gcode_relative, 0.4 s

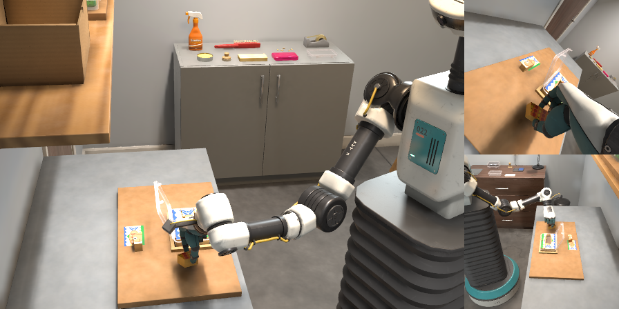R 531 -289 65, 0 -1 -100, -11 -99 1, 14, tips 15 26 125, 16 66 126, 7 43 70, -10 40 62, -21 40 56. Base. Camera 1057 676 952, -49 -73 -48, -84 54 4

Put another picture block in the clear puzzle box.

G91 G1 X-14.5 Y-26.6 Z16.8 A-0.2 B0.1 C14.6 S0.0
M100 (middle) 0.0 0.0 -1.5
M100 (ring) 0.0 0.5 -1.5
M100 (little) -0.3 1.1 -1.6
